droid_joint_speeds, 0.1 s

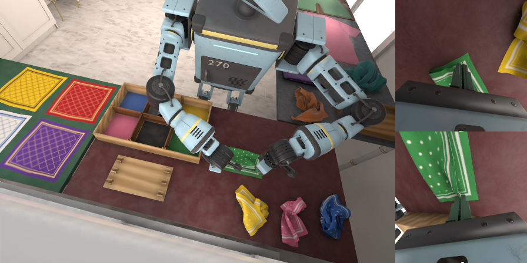R joints 100 1 -101 65 102 -83 -27, 454 34 31, -34 2 -94, 94 -1 -34, 2. L joints 100 49 -100 107 77 -74 -71, 454 244 31, 0 0 -100, 75 -67 0, 2. Torso joints 446. Base. Camera 785 -43 793, -51 -4 -86, -22 97 9

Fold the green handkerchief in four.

[-0.07, -0.07, 0.03, -0.27, 0.06, -0.07, -0.19, 0.99, -0.03, -0.06, -0.02, -0.11, -0.05, 0.04, -0.13, 0.99, 0.000, 0.000, 0.000, 0.00]
